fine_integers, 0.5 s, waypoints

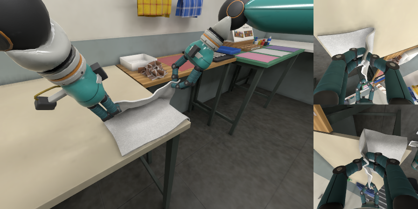R 478 -332 873, 39 39 -84, -91 1 -41, 0, tips 0 -4 142, 12 8 145, -12 6 144. L 472 -106 868, 36 -39 -84, 92 -1 40, 0, tips 0 5 142, 12 -8 145, -12 -6 144. Base. Head -34 34. Camera 181 -51 1061, 68 -47 -57, -57 -82 0
47818,-33209,87275,-18822,17379,-256,0,0,-432,14203,1152,801,14462,-1151,632,14439,47221,-10590,86780,19030,17359,36,0,0,548,14219,1151,-768,14460,-1152,-611,14442,0,0,0,-6016,6007

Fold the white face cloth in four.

44414,-33142,84700,-18083,15949,-2168,0,0,1562,12991,1152,-973,13566,-1151,-889,13621,43992,-10487,84147,18226,15997,1992,0,0,-1437,13011,1152,1002,13551,-1152,1069,13549,10,20,0,-6008,6005
